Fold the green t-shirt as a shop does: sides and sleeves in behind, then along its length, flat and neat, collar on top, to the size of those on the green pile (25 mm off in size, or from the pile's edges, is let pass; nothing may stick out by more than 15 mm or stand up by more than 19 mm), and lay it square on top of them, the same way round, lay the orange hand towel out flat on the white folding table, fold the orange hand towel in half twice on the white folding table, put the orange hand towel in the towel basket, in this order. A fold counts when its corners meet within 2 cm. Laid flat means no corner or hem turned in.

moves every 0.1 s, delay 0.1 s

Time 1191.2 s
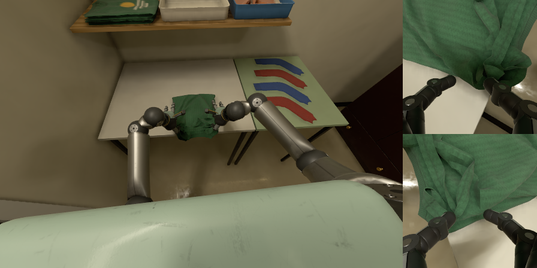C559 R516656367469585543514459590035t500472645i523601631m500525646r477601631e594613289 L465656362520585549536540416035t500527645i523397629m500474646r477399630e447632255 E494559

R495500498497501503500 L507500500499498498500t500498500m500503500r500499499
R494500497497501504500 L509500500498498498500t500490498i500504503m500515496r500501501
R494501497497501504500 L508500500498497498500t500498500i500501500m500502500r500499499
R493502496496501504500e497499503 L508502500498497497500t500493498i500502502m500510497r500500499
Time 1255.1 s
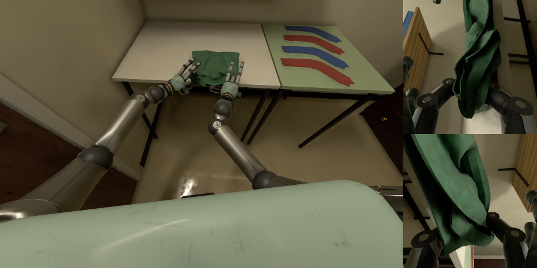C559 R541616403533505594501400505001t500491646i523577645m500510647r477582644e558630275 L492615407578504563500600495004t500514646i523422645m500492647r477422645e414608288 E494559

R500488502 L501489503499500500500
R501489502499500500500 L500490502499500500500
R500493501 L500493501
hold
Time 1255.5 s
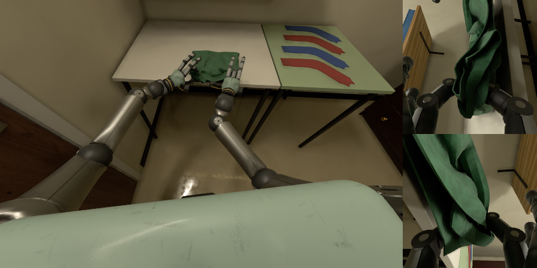C559 R541611405532507595501400507001t500491646i523577645m500510647r477582644e557629278 L492610409578504563500600493004t500514646i523422645m500493647r477422645e413606290 E494559

hold
R501499499
hold
hold
hold
R501499499
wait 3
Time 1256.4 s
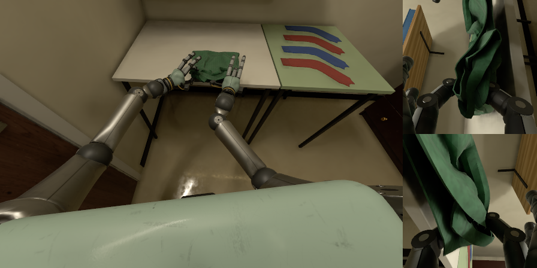C559 R542611405532507594501400507001t500491646i523577645m500510647r477582644e557629278 L493610409578504563500600493004t500514646i523422645m500493647r477422645e414606290 E494559

hold
R500496499 L500496499
R500493499e502493502 L500493499e499491502
R500489499e502488502 L500489499e499486502
R501487499e500486501 L500486499e500484502
R500485498e499484501 L500484499e501483502
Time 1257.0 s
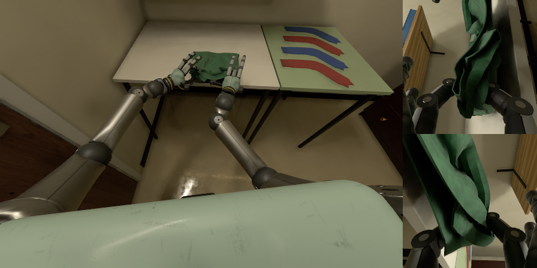C559 R542611405532507594501400507001t500491646i523577645m500510647r477582644e558629278 L493610409578504563500600493004t500514646i523422645m500493647r477422645e413605290 E494559

R500481499e499481501 L500480499e501480502
R500477499e499479502 L500478498e501479502
R500475499e499478502 L500475498e501478502
R500472499e499477503 L500472499e501476502
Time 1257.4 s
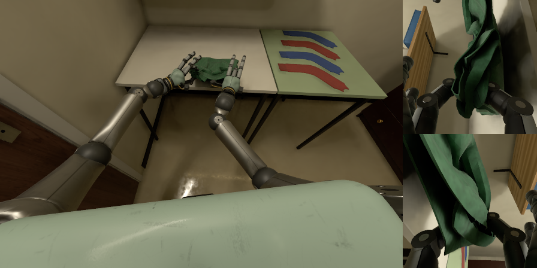C559 R542610405532507594501400507001t500491646i523577645m500510647r477582644e558627278 L493609409578505563500600493004t500514646i523422645m500493647r477422645e413604290 E494559

R500473499e499477502 L500473499e501476503
R500476499e499478502 L500477499e501477502
R500479499e499479501 L500479499e501478502
R500479499e499479501 L500479499e502478502
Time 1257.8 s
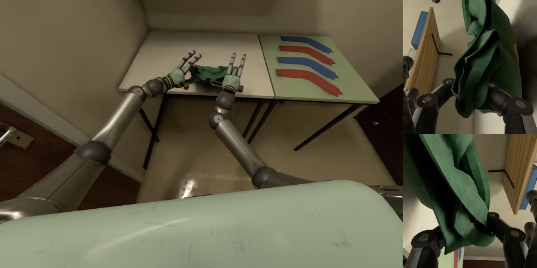C559 R542609405532507594501400507001t500491646i523577645m500510647r477582644e558629278 L493608409578505563500600493004t500514646i523422645m500493647r477422645e413605290 E494559

R501478499e499478501 L500478499e502478502
R501478499e500478501 L500478499e502478502
R500477499e500478502 L500477499e501477502
R500478499e499478502 L500478499e501477502
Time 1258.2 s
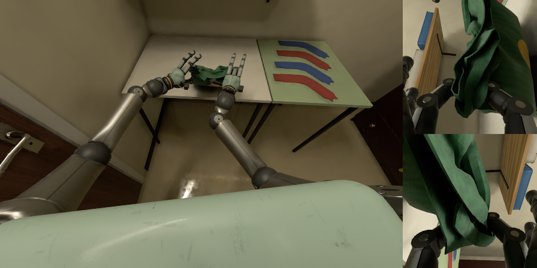C559 R542609405532507594501400507001t500491646i523577645m500510647r477582644e558629278 L493608409578505563500600493004t500514646i523422645m500493647r477422645e413605290 E494559

R500478499e499479501 L500478499e501478502
R500478499e499479501 L500478499e502478502
R500479498e500479501 L500478498e502478502
R501478498e500479501 L500478498e501478502
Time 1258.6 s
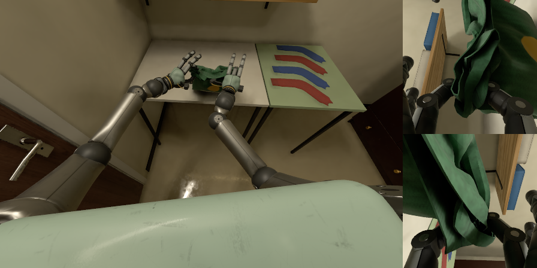C559 R542609405532507594501400507001t500491646i523577645m500510647r477582644e558627278 L492608409578504563500600493004t500514646i523422645m500493647r477422645e413604290 E494559

R501478499e499478502 L500477499e501477502
R500478499e499478502 L500478499e502477502
R500477499e499478502 L501478499e502477502
R500477499e499478502 L501478498e501477502
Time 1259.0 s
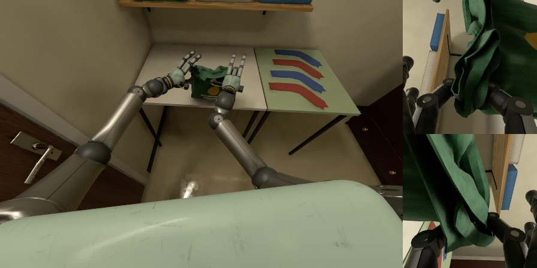C559 R542609405532507594501400507001t500491646i523577645m500510647r477582644e558627278 L492608409578505563500600493004t500514646i523422645m500493647r477422645e413604290 E494559

R500477499e499478502 L500476498e501477502
R500478498e499478501 L500477499e502478502
R501479499e499478501 L500478499e502477503
R501479499e499478502 L500478499e501477502
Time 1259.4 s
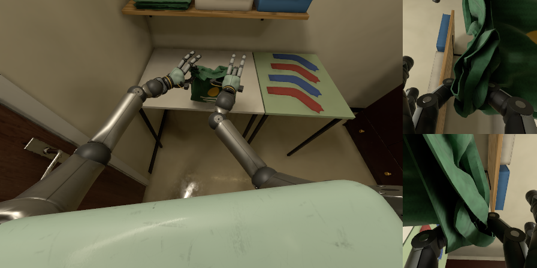C559 R542609405532507594501400507001t500491646i523577645m500510647r477582644e558629278 L493608409578504563500600493004t500514646i523422645m500493647r477422645e413605290 E494559

R500477499e499478502 L500477499e501477502
R500477498e500478502 L500478498e502477502
R500478498e500478502 L500478498e502477502
R501476499e499478502 L500476498e502477503
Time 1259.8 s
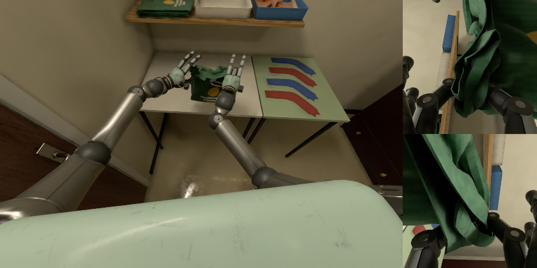C559 R542609405532507594501400507001t500491646i523577645m500510647r477582644e558629278 L493608409578505563500600493004t500514646i523422645m500493647r477422645e413605290 E494559

R501476499e499478502 L500476499e502477503
R500478499e499478502 L501478499e502477503
R500478499e499478502 L501478498e501477503
R500479499e499478502 L500479498e502477502
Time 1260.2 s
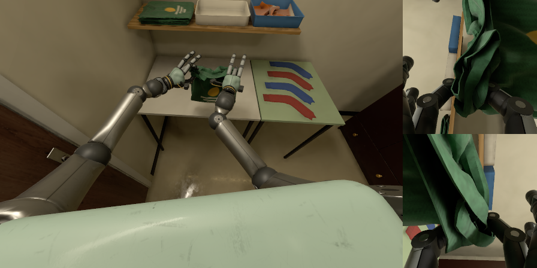C559 R542609405532507594501400507001t500491646i523577645m500510647r477582644e558627278 L493608409578505563500600493004t500514646i523422645m500493647r477422645e413604290 E494559

R500478498e499478502 L500478498e502477502
R500477498e499478502 L500477499e502477503
R501477498e499478502 L500477499e502477503
R501478499e499478502 L500478499e502477503
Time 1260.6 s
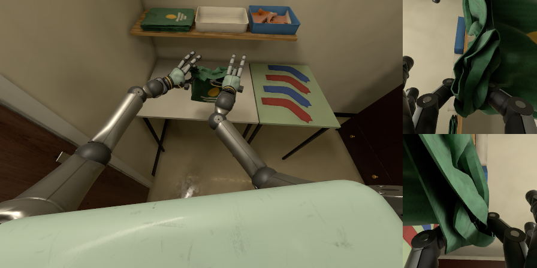C559 R542609404532507594501400507001t500491646i523577645m500510647r477582644e558629278 L493608408578505563500600493004t500514646i523422645m500493647r477422645e413605290 E494559

R501479499e499478502 L500479498e502477502
R500480499e499478501 L500480498e502477502
R500484498e500479500 L500483498e502478502
R500487498e500484501 L501487498e502483503
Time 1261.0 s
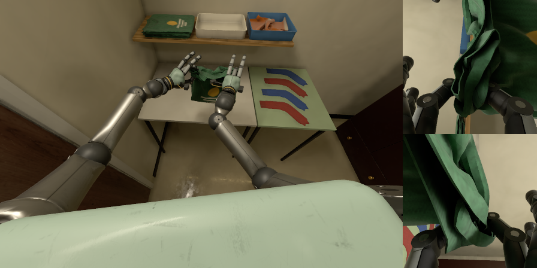C559 R542610405532507594501400507001t500491646i523577645m500510647r477582644e558629277 L492609408578505563500600493004t500514646i523422645m500493647r477422645e413605290 E494559

R501490499e499489502 L501489498e502488503
R501493499e499494502 L500493499e502493503
hold
hold
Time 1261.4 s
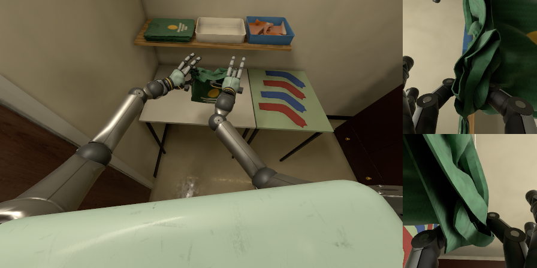C559 R542611405532507594501400507001t500491646i523577645m500510647r477582644e558629277 L492610409578505563500600493004t500514646i523422645m500493647r477422645e413606290 E494559

hold
hold
hold
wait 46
R500496501501498500500 L501495498496499500500
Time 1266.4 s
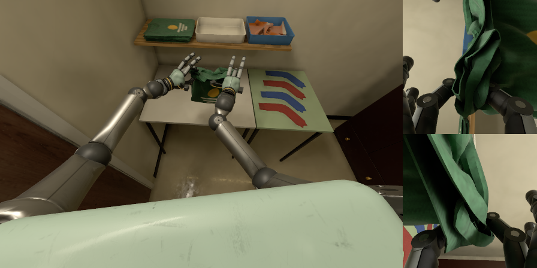C559 R542611404532507594501400507001t500491645i523577645m500510647r477582644e558629277 L492610409578505563500600493004t500514646i523422645m500493647r477422645e413606290 E494559

R501493503501497500500 L500493498493498499500
R502494505500496500500 L501494499492498498500
R502497506500496500500 L502498500491498498500
R502498508500496500500 L502498501490498499500
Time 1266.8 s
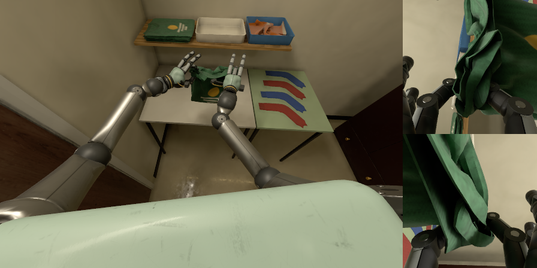C559 R542609407527506596500400507001t500491645i523577645m500510647r477582644e561628278 L493608409576510564503598481004t500514646i523422645m500493647r477422645e413605290 E494559

R502498508500496500500 L501498501490498499500
R502498507500495500500 L501497501490498498500
R501497507500495500500 L501497500490498498500
R501497507501495500500 L501497499490498498500
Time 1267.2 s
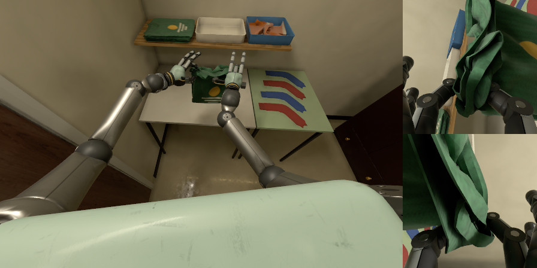C559 R542609410521507597500400507001t500491645i523577645m500510647r477582644e564628279 L493608410575517564506595468004t500514646i523422645m500493647r477422645e414604292 E494559

R501497507501495500500 L501498498489498498500
R501497507500495500500 L501497498489498499500
R501496507500495500500 L501496499489498499500
R501497507500495500500 L502497498489498498500
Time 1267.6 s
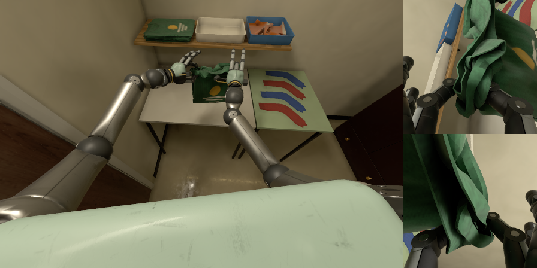C559 R542608414514506599500400507001t500491645i523577645m500510647r477582644e568627280 L493608410573526563509588454004t500514646i523422645m500493647r477422645e415602294 E494559

R500497507500495500500 L502497497488498498500
R500496506500495500500 L502496496488497498500
R501496505500494499500 L501495495488497498500
R500496505500493499500 L502496494490497498500
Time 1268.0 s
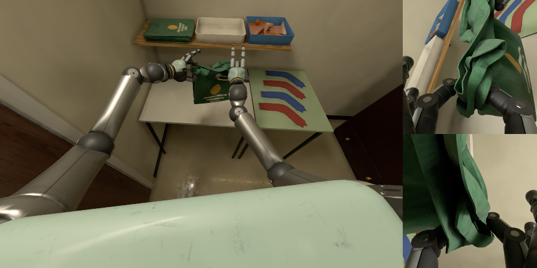C559 R542607418506507600498400507001t500491645i523577645m500510647r477582644e573625281 L494607409572535560515577437003t500514646i523422645m500493646r477422645e417599297 E494559

R500495505500492500500 L502495493493495499500
R500490506500490501500 L503491491498493502500
R499484506500488500500e522489509 L503484489504491504500
R498476506500487500500 L504476487507490504500
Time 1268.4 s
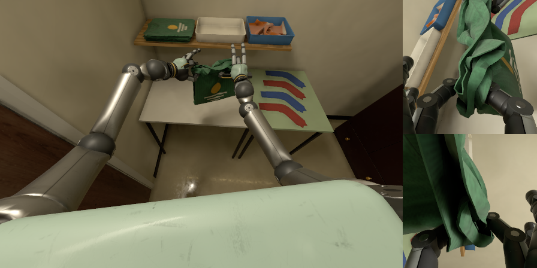C559 R542605421494507600498400507001t500491645i523577645m500510647r477582644e578624282 L495604406567539564519574435003t500514646i523422645m500493646r477422645e417600296 E494559

R498469507500486500500 L505470485507489504500
R496463509500486500500 L507464485507489505500
R495458510500486500500 L508460484507489505500
R492453510501485500500 L509455484508489504500
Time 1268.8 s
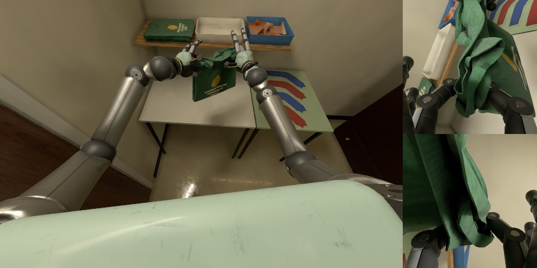C559 R539589426472507596496400506001t500491645i523577645m500510647r477582644e587615291 L498588400550535579524582448003t500514646i523422645m500493647r477422645e417604293 E494559

R491451509500485500500 L511452483508489504500
R490448508500486500500 L512449482507488505500e510485516
R490448507500486500500 L512449482507488505500
R488448506500486500500 L512450484508489505500
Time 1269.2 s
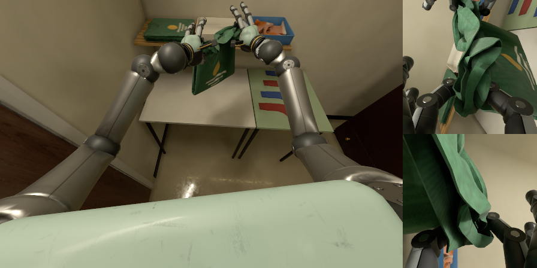C559 R535568430452507588495400505001t500492645i523577645m500510647r477582644e590602304 L502567393533529590526589462003t500514646i523422645m500493647r477422645e421599299 E494559

R488451504500486500500 L512452486507489505500
R489453502500486500500 L511454487507489504500
R490458501500486500500 L510459487508489504500
R491463499500486500500 L507465489508489505500
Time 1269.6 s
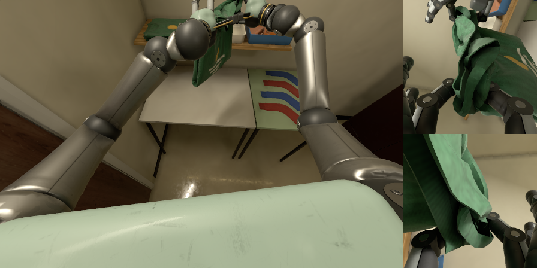C559 R530549431436507576494400504001t500492645i523577645m500510647r477582644e589585315 L508548388517520596525594476003t500514645i523422645m500493647r477422645e424583308 E494559

R492470497500486500500 L505470490507489505500
R494477496500487500500 L505477491507489504500
R496483495500488500500 L504484492506490503500
R499489494501492500500 L502490492503495499500
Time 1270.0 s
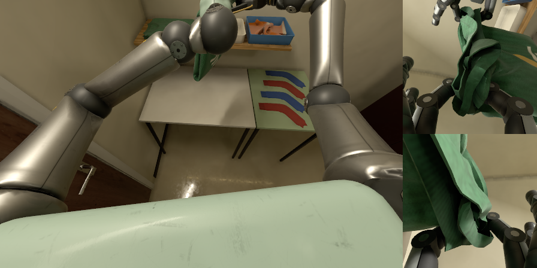C559 R528539430422507562494400503001t500492645i523577645m500510647r477582644e588571321 L510539385500511599522597489003t500513645i523422645m500492647r477422645e426564314 E494559

R501494492 L502494491500500494500
R503498490 L503497490498502490500
R505497488500501500500 L505497489497503489500
R508497487500502500500 L508497488497504489500
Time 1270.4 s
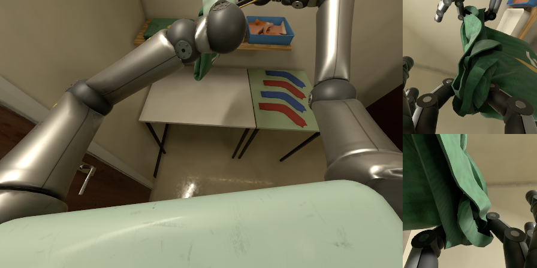C559 R530537427421506561494400502001t500492645i523577645m500510647r477582644e590571320 L512537382503513599534593486003t500513645i523422645m500492647r477422645e429567314 E494559

R511497486 L510497487497504489500
R513498485500501500500 L511497486497504490500
R513498484 L512498485498503490500
R514498484500501500500 L512498484498503490500
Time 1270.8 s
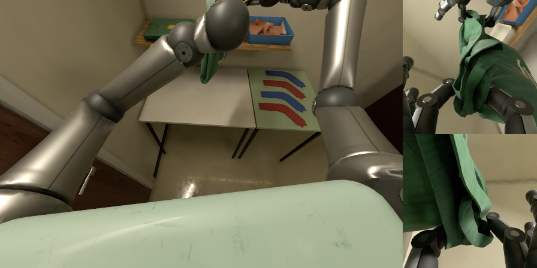C559 R535537422422506562494400503001t500492645i523577645m500510647r477582644e593574318 L516537377511517598545587480003t500513645i523422645m500492647r477422645e432572313 E494559

R515497484501501501500 L512498485497503490500
R515498483501501501500 L513498484497503490500
R516498483500501500500 L513498484498503490500
R517498482500501500500t500533477 L513499484498504491500
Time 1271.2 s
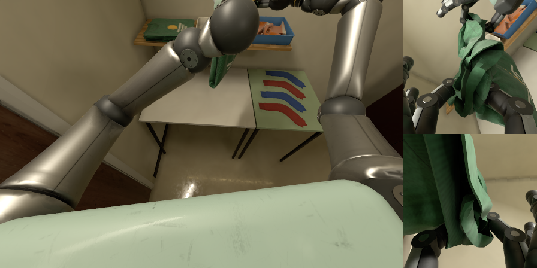C559 R542537416423505564495400502001t500492645i523577645m500510647r477582644e599578313 L523536371517519597556579475003t500513645i523422645m500492647r477422645e437576312 E494559

R516498482500501500500 L512499485497503491500
R516499482500501500500 L512498484497503490500
R516498483501501500500 L512498485498503491500
R509499489 L506499490499502495500
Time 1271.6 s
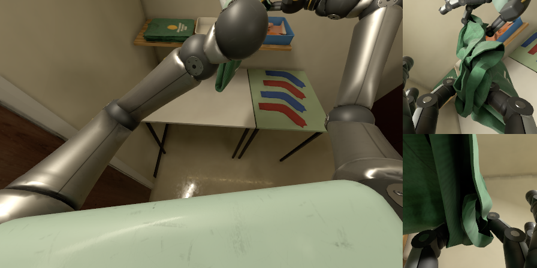C559 R551536408424505565495400502001t500492645i523577645m500510647r477582644e605582307 L529536365526520595566568468003t500513645i523422645m500492647r477422645e443580311 E494559

R502499496
L498499499
hold
hold
